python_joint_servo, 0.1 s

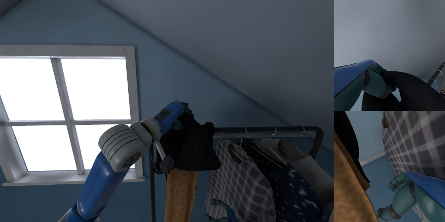R joints -15 12 2 115 32 -25 54, 538 -239 1110, 65 67 -36, 74 -67 7, 60, tips 15 9 124, 21 84 125, 4 84 125. L joints 57 14 -19 130 23 -66 30, 496 -96 1581, 62 -64 -45, -31 33 -89, 2, tips 16 -42 123, 22 -57 127, 4 -61 124. Torso joints 863. Base. Head -3 14. Camera 146 -6 1704, 97 -5 -25, -5 -100 0
right.servo_j([-0.266, 0.217, 0.028, 2.001, 0.567, -0.444, 0.945])
right.gripper.move(0.060)
right.move_thumb(0.015, 0.009, 0.124)
right.move_index(0.021, 0.084, 0.125)
right.move_middle(0.004, 0.084, 0.125)
left.servo_j([1.001, 0.251, -0.332, 2.260, 0.394, -1.159, 0.516])
left.gripper.move(0.002)
left.move_thumb(0.016, -0.042, 0.123)
left.move_index(0.022, -0.057, 0.127)
left.move_middle(0.004, -0.061, 0.124)
torso.move(0.863)
base.move(0.000, 0.000, 0.000)
head.move(-0.052, 0.249)

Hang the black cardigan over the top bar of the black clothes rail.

right.servo_j([-0.268, 0.211, -0.002, 1.940, 0.585, -0.349, 1.012])
right.gripper.move(0.061)
left.servo_j([0.998, 0.251, -0.333, 2.262, 0.392, -1.156, 0.515])
left.gripper.move(0.000)
left.move_thumb(0.020, -0.073, 0.106)
left.move_index(0.019, -0.028, 0.113)
left.move_middle(0.005, -0.052, 0.120)
torso.move(0.864)
